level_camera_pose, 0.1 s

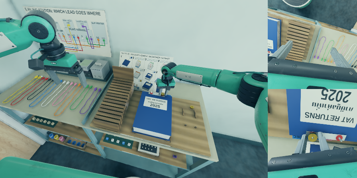R 208 587 545, 0 100 0, -100 0 -5, 32. L -260 304 343, 0 100 0, -99 0 16, 110. Base. Camera 683, 0 70 71, 100 0 0
R552647386500600500400500495032 L435576336500600500401500516110 B500500500

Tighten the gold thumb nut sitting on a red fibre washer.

R552647386500600500400500496000
